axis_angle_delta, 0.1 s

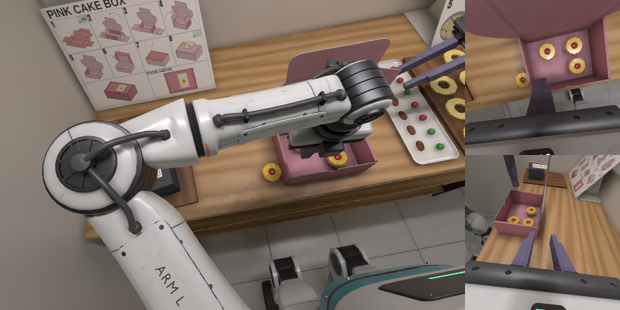R 536 -203 162, 1 82 -57, 100 -1 0, 35. L 401 80 133, 14 -1 -99, -8 -100 0, 0. Base. Camera 209 248 627, 41 0 -91, -17 -98 -8

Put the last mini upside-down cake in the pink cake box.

right position: 0.0 0.0 0.0
left position: 0.0 0.9 -0.1; rotation: 0.00 0.00 -1.00 9.4; gripper: 4.0
base: 0.0 0.0 0.0
